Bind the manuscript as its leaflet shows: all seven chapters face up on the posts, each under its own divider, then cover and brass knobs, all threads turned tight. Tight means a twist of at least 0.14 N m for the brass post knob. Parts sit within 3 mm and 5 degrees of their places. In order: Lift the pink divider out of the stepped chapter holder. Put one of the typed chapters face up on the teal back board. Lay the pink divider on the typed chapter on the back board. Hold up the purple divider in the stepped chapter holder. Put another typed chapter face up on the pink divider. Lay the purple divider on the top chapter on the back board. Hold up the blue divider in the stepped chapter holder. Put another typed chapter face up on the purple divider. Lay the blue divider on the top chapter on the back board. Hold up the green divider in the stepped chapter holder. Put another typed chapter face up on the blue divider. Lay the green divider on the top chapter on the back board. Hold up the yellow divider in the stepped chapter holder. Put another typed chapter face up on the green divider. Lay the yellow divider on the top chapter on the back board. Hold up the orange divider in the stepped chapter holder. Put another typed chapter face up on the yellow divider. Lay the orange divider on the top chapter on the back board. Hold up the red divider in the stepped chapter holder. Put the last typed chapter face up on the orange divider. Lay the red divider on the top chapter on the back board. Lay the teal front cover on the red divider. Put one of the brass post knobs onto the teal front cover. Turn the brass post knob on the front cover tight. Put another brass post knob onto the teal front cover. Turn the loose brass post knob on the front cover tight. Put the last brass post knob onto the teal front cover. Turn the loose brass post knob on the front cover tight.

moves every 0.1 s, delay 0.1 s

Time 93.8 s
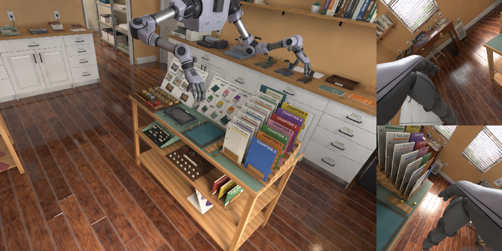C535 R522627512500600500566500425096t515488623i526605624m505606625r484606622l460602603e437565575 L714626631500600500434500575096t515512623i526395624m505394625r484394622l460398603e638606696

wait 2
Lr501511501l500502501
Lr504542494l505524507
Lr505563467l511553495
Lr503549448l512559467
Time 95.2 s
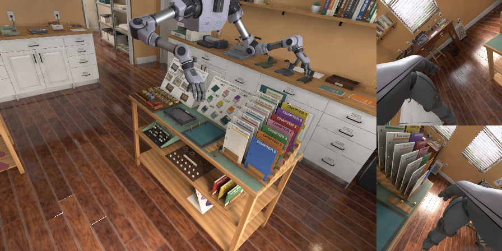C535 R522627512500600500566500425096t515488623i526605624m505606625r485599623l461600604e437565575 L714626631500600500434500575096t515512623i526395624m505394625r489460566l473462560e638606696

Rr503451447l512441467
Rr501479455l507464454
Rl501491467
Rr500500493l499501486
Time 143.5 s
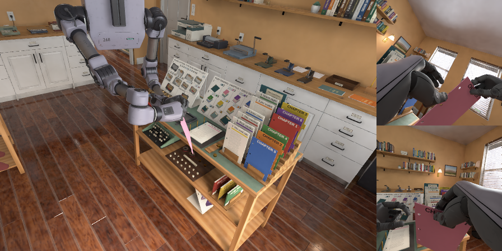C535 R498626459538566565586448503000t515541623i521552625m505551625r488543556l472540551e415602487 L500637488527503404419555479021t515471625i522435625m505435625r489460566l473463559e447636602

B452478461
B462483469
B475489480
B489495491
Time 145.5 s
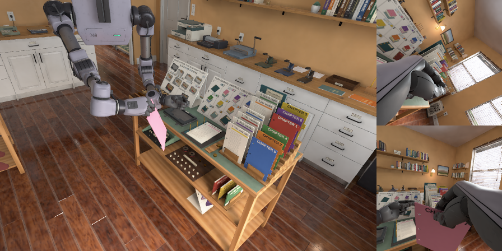C535 R469626463545566561585448493000t515541623i521552625m505551625r488543556l472540551e386602502 L512641509555486418417490446000t515459625i521447626m505448626r489460566l473463559e440638608

L536520521490484521500t502478491i499511495m500510495r500500497l500500497
L532520519491485520500t501489496i499507498m500505498r500500497
L534524522491483523500t501498499i500503499m500501500r500500497l500500498
L537529526490480527500i500503499m500501500r500500497l500500498
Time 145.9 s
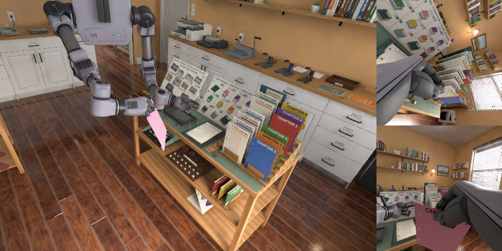C535 R469626463545566561585448493000t515541623i521552625m505551625r488543556l472540551e386602502 L529650518574495433438459434000t515456624i521447626m505450625r489460562l473463557e445638604

L535534527490479529500m500500499l500500498
L531536526491479530500t500497499i500502499m500500499r500499498l500499498
L522532521493483527500r500499500l500499499
L516528517495485524500m500501500l500499500
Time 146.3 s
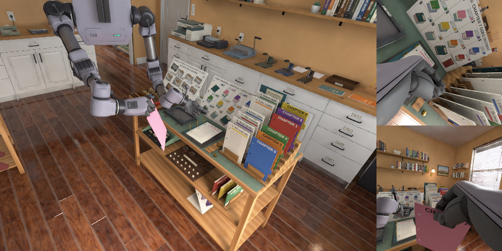C535 R469626463545566561585448493000t515541623i521552625m505551625r488543556l472540551e386602502 L543665530587521456480432429000t515457624i521447626m505449624r488459559l473462554e456638600

L513529517495485526500
L513533518494483530500
L510534517493482535500
L505533515493483537500
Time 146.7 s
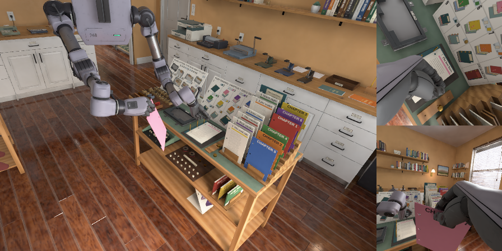C535 R468626463545566561585448493000t515541623i521552625m505551625r488543556l472540551e386602502 L548677537583547470517427434000t515457624i521447625m505449625r488459560l473461554e469635599

L500530512493484538500
L498528510493485538500
L497528507494488532500
L497528505495492523500
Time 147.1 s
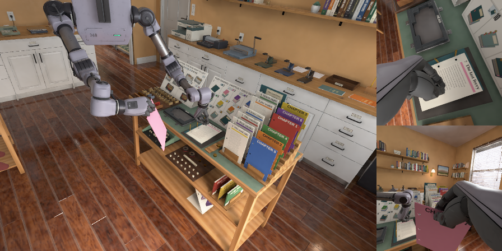C535 R469626463545566561585448493000t515541623i521552625m505551625r488543556l472540551e386602502 L547693543550584481570447452000t515457624i521447625m505449625r488459560l473461554e487627598

L497526502497496512500
L499521501i500503499
L499512500500500501500
L499504500t501496499
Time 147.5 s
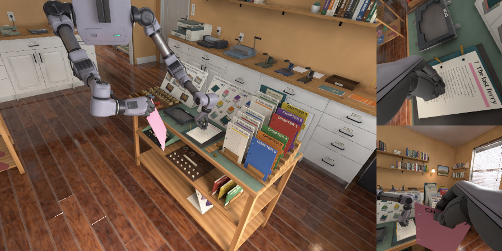C535 R469626463545566561585448493000t515541623i521552625m505551625r488543556l472540551e386602502 L546703544538590480580457457000t515457624i521447625m505449625r488459560l473461554e491625592

hold
hold
L500504500501493502500
L500508500501485505500
L499509499502482506500
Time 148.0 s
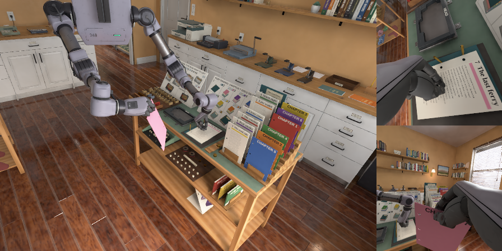C535 R469626463545566561585448493000t515541623i521552625m505551625r488543556l472540551e386602502 L546704544537591482582459460000t515457624i521447625m505449625r488459560l473461554e491625590

L499508500502483505500t500497499
L499505500501489503500
hold
hold
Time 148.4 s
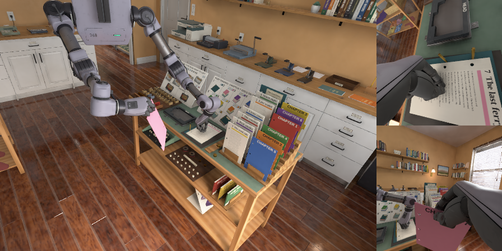C535 R469626463545566561585448493000t515541623i521552625m505551625r488543556l472540551e386602502 L545708544534594492591466479000t515457624i521447625m505449625r488459560l473461554e493623584

hold
hold
hold
L501501500
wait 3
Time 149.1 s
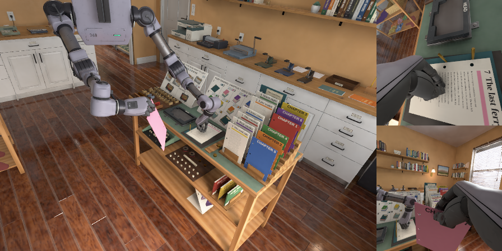C535 R469626463545566561585448493000t515541623i521552625m505551625r488543556l472540551e386602502 L546708545534594492591466479000t515457624i521447625m505449625r488459560l473461554e493622583

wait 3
L501501500
hold
hold
L499501499
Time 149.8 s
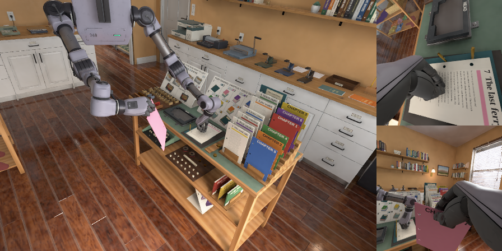C535 R469626463545566561585448493000t515541623i521552625m505551625r488543556l472540551e386602502 L546708545534594492591466479000t515457624i521447625m505449625r488459560l473461554e493622583

L497501497
L494501493
L491501491
L489502489i500502500
